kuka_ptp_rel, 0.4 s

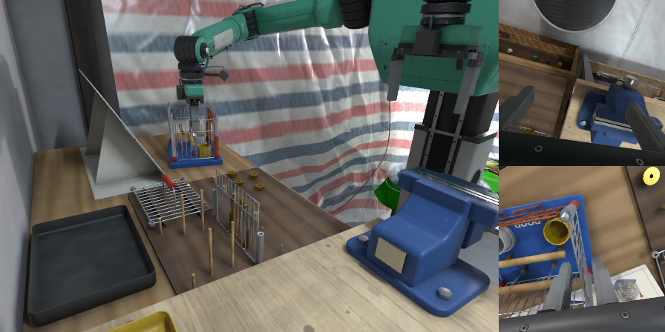R joints 60 76 -75 108 -101 79 -127, 495 -460 131, 0 0 -100, 35 93 -1, 24. L joints 86 34 -81 142 -87 97 -72, 324 100 283, 0 0 -100, 0 100 0, 110. Torso joints 750. Base. Camera 911 373 387, -55 -74 -39, -81 59 2

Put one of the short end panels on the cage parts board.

R: PTP_REL {A1 -0.80, A2 -0.53, A3 -0.37, A4 -0.79, A5 -0.46, A6 -0.92, A7 -0.17}
